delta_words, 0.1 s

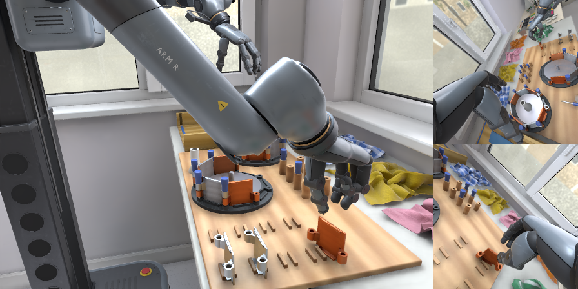R 175 254 423, 6 100 4, 89 -7 46, 20, tips 17 29 123, 25 65 125, 6 65 125, -13 40 66. L 51 93 922, 1 100 0, -81 1 59, 96, tips 17 13 122, 29 -106 123, 6 -107 125, -18 -107 121. Base. Camera 368, -1 34 94, 100 4 0

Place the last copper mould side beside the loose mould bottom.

R right 2 down 13 near 1 tipaway 0 close 1t500500500i500500500m500500500r500500500 L right 0t500500500
